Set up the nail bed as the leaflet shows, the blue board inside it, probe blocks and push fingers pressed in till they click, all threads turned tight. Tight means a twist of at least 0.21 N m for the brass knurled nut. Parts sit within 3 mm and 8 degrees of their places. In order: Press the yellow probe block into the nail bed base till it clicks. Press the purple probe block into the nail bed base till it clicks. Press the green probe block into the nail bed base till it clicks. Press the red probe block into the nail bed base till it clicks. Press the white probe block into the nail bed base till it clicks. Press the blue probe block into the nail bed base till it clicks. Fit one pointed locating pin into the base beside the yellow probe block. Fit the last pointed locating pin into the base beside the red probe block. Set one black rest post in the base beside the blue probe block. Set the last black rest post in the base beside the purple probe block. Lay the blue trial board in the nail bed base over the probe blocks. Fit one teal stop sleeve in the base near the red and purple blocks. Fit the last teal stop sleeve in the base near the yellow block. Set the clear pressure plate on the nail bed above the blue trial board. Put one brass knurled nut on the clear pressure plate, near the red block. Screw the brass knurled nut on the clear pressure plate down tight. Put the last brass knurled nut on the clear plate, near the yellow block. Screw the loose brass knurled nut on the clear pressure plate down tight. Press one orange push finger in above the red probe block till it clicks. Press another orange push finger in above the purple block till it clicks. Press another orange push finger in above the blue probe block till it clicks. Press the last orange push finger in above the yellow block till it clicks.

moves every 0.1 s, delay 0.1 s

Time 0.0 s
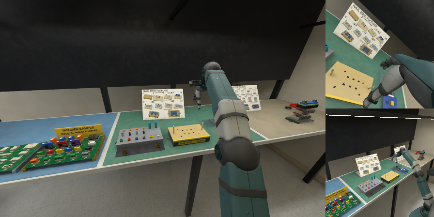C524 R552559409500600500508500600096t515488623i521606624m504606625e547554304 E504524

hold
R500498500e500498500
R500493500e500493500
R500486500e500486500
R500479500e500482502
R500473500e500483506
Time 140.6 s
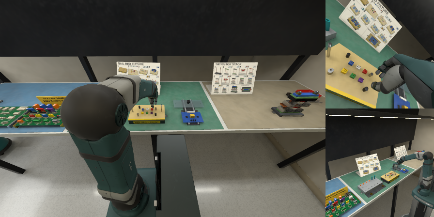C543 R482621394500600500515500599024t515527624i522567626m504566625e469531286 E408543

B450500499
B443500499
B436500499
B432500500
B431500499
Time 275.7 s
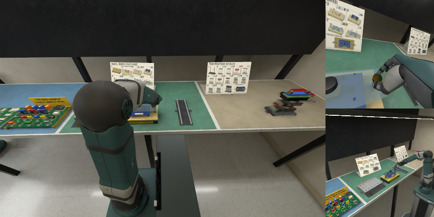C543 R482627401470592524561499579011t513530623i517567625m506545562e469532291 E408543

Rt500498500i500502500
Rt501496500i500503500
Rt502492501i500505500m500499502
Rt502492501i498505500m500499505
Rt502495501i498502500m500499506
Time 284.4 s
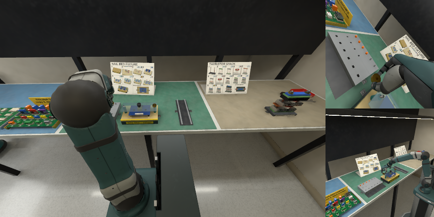C543 R413616396500600500463500593013t515527624i515564625m507545562e458533293 E408543

R533510510500507500500
R518513505
R508513502t500512497i502487496
Rt500508498i502492498
R501501501500500500500t500506499i501493499
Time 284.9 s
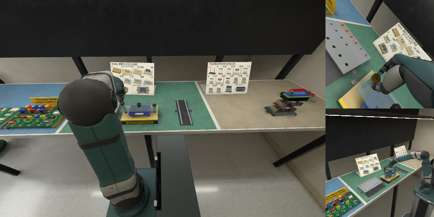C543 R427622399500600500473500596013t515527624i515564625m507545562e460533295 E408543

Rm500500501
R500500500i501493498
hold
hold
hold
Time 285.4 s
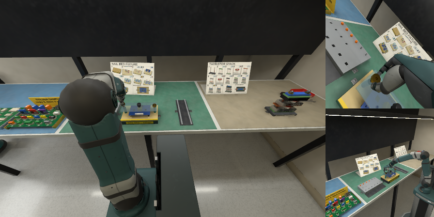C543 R427622399500600500473500596014t515526624i515565625m507545563e460533295 E408543

R500501502
R500501503
R500501502
hold
R500501500
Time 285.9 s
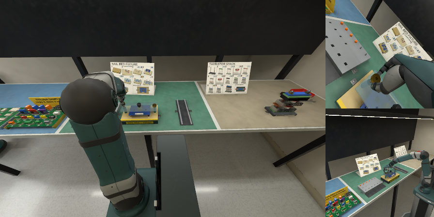C543 R427622400500600500473500596014t515526624i516565625m507545563e460533296 E408543

R500502500
R500503500
R500503500
R500503500
R500503500
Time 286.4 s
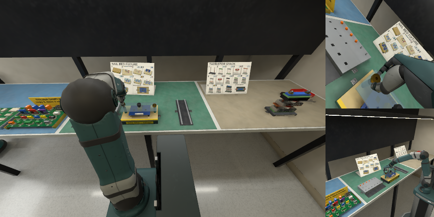C543 R427623400500600500473500596014t515526624i516565625m507545563e460533296 E408543

hold
hold
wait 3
R500503500
R500506500
R500506500
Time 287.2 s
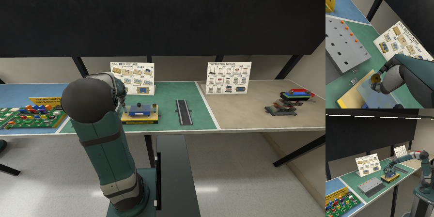C543 R427625400500600500473500596014t515526624i516565625m507545563e460534297 E408543

hold
Rt501509498
hold
Rt501506499i500495499
Rt500502500i500498500
Rt500499500i500501500
Rt500497500i500503500
Rt500495500i500504500
hold
